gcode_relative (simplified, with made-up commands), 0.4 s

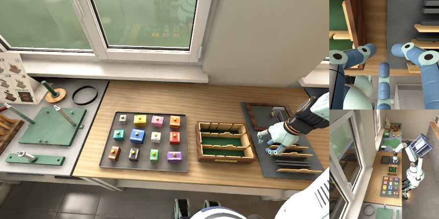R 310 -228 106, -1 1 -100, -50 -86 -1, 27, tips 0 -21 147, 18 11 147, -18 11 147. Base. Head 3 54. Camera 46 214 709, 58 3 -81, 5 -100 0

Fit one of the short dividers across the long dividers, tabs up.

G91 G1 X-52.7 Y-96.3 Z-0.7 A-0.5 B-0.3 C0.0 S26.8
